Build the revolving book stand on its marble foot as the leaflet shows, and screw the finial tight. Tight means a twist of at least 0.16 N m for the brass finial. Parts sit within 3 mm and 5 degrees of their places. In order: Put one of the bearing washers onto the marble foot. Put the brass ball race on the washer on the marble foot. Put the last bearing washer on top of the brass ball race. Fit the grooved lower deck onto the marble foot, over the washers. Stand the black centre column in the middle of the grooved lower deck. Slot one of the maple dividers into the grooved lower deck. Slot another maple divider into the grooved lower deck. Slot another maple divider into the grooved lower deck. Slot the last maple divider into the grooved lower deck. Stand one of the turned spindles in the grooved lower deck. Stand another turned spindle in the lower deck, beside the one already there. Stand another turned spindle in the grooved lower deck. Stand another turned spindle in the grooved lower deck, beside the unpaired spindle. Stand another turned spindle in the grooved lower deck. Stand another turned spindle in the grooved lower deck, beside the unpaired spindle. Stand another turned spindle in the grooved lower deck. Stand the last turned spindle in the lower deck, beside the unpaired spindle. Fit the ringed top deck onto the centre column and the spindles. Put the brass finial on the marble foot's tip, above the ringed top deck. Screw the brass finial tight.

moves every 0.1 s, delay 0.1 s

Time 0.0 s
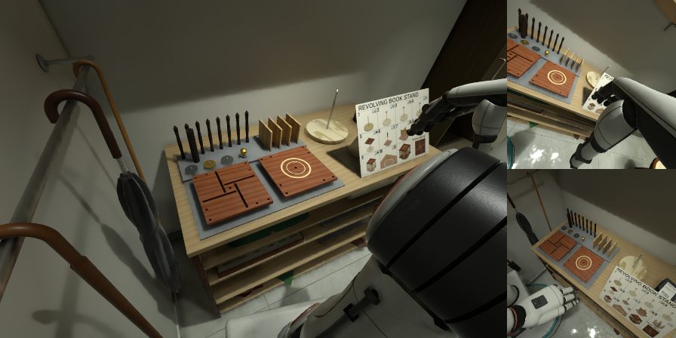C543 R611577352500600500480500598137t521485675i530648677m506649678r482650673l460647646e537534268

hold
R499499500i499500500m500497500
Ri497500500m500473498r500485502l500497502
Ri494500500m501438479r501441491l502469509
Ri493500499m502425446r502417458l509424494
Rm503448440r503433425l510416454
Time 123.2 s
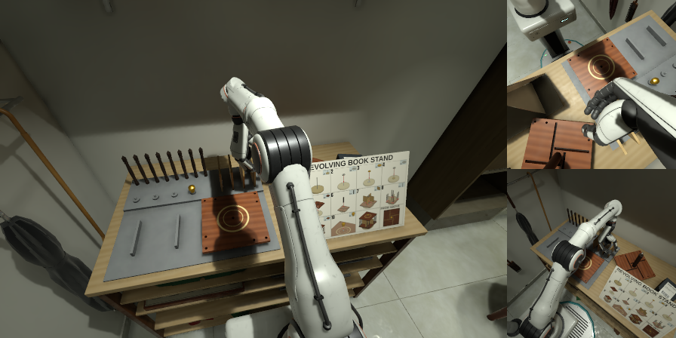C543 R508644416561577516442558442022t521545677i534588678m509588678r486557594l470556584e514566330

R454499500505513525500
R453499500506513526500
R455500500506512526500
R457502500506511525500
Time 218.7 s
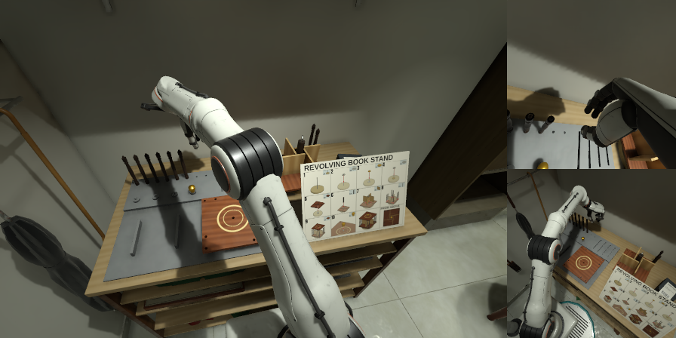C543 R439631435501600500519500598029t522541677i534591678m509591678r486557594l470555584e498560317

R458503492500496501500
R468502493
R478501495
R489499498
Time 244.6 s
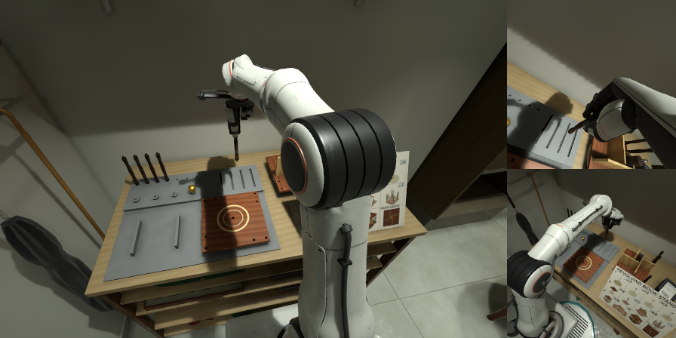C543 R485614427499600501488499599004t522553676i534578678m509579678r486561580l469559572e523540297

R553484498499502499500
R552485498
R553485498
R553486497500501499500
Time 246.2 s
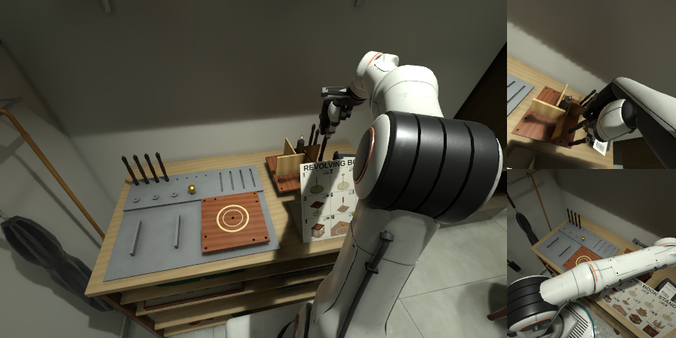C543 R570612420499600500496500600004t522553676i534578678m509579678r486561580l469559572e542538291

R505532487t502508498
R501521490
R499510495
hold
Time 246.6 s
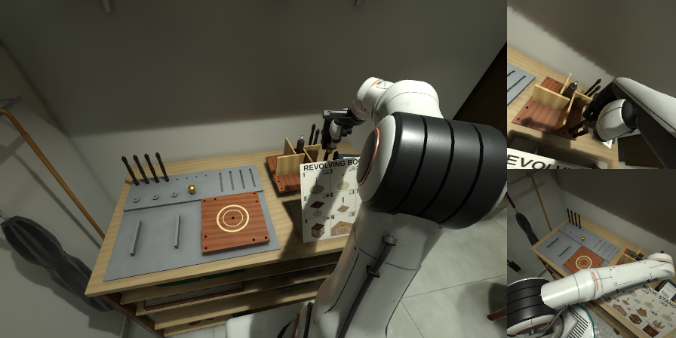C543 R573625416500600500497500600004t522553676i534578678m509579678r486561580l469559572e543538289

R499499499
hold
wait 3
R498499499
hold
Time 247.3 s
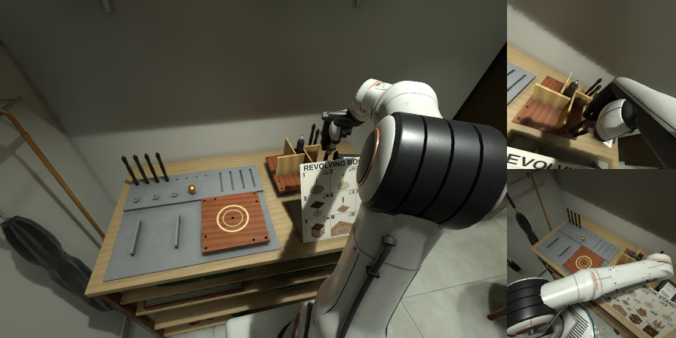C543 R572625416500600500497500600004t522553676i534578678m509579678r486561580l469559572e543538289

hold
hold
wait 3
R499506501t500508497
R498512502
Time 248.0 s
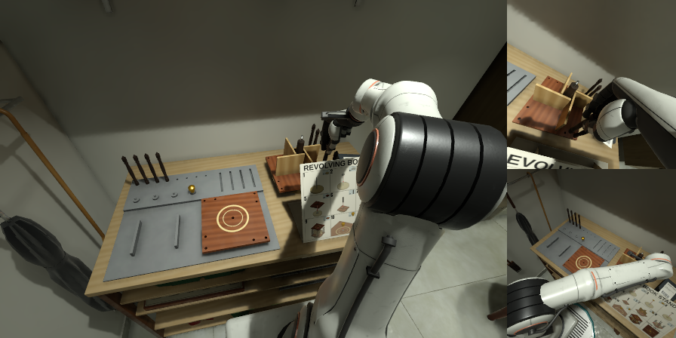C543 R572625416500600500497500600004t522553676i534578678m509579678r486561580l469559572e542538289

R498514502
R499511500
R499507499
hold
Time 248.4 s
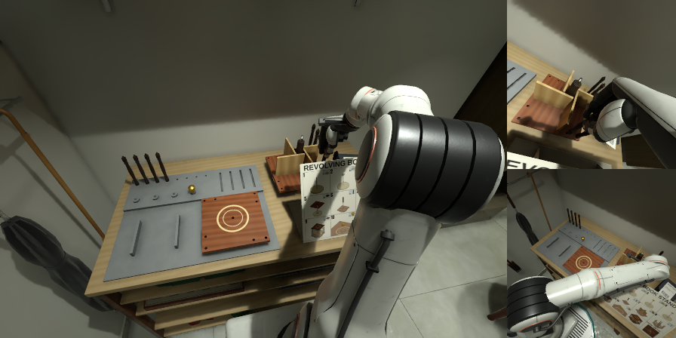C543 R571631417500600500497500600004t522554676i534578678m509579678r486561580l469559572e543538291

hold
hold
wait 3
R500505499
R500512500
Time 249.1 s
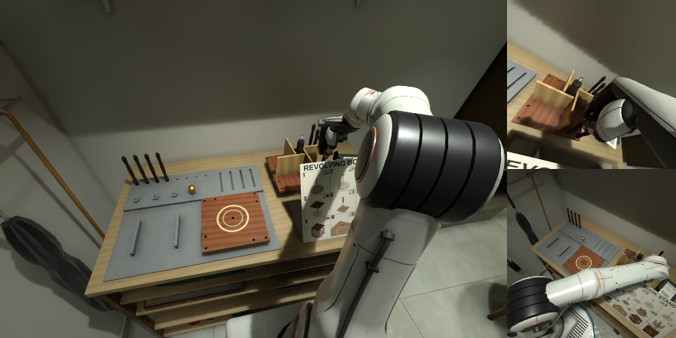C543 R571632417500600500497500600004t522554676i534578678m509579678r486561580l469559572e543538291

R500513500
R500508500
R500506498
R501505496
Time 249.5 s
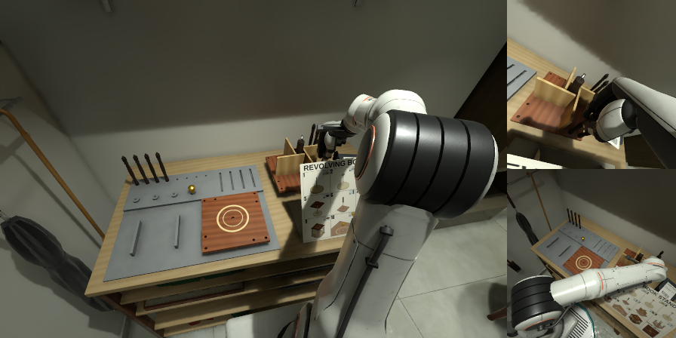C543 R571636417500600500497500600004t522554676i534578678m509579678r486561580l469559572e544539293

R501504494
R502503494
R501502496
hold
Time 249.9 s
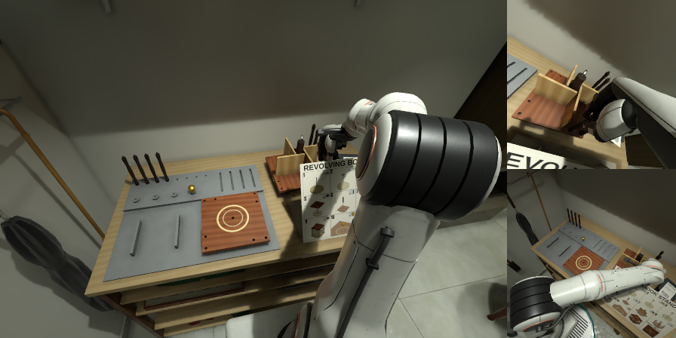C543 R572639416500600500497500600004t522553676i534578678m509579678r486561580l469559572e544539292

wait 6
Rt500504499i499498499m500498499
Rt500499500i500499500m500499500
Ri500501500m500501500
Rt500499500i500502500m500502500
Rt500499500i500503500m500503500
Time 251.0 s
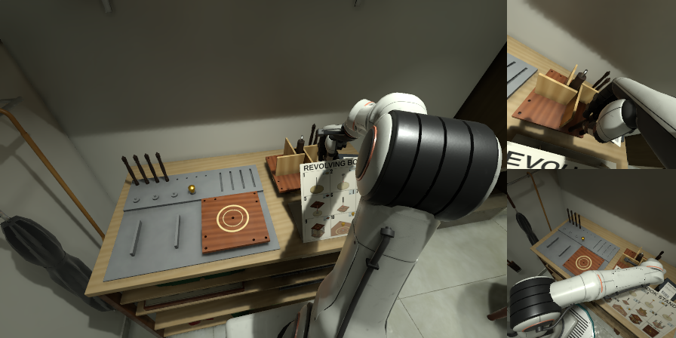C543 R572639416500600500497500600007t522551676i534579678m509580678r486561580l469559572e544539292

Rt500498500i500503500m500503500
Rt500494500i500508500m500506500r500497504l500500503
Rt500495500r501496505l500499505
Ri500504500r500498508l501496506
